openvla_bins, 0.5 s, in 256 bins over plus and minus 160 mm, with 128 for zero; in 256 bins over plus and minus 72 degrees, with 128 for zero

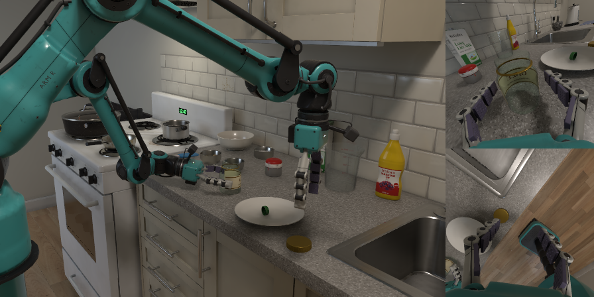R 186 102 891, -1 96 27, -48 24 -84, 85. L 31 100 1352, 98 20 -9, -14 27 -95, 102. Camera 507, 0 -96 -27

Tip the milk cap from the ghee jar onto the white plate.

128 128 128 128 128 128 188 68 95 127 128 128 128 223
